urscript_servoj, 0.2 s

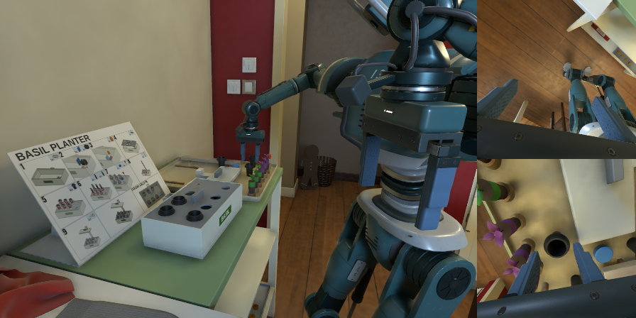R joints 50 101 -74 109 89 -65 -54, 298 -510 84, 0 1 -100, 89 -45 0, 49. L joints 99 91 -69 138 113 -109 51, 253 329 293, 0 -1 -100, 0 -100 1, 110. Torso joints 472. Base. Camera 490 643 447, -12 -95 -30, -99 12 0
servoj([0.8651, 1.7551, -1.2829, 1.9009, 1.5611, -1.1399, -0.9356]) # right
rq_move(142) # right
servoj([1.7224, 1.5855, -1.2129, 2.4141, 1.9724, -1.8963, 0.8976]) # left
rq_move(0) # left
set_torso([0.472])
set_base([0.000, 0.000, 0.0000])

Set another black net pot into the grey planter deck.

servoj([0.8658, 1.7487, -1.2799, 1.8973, 1.5592, -1.1439, -0.9328]) # right
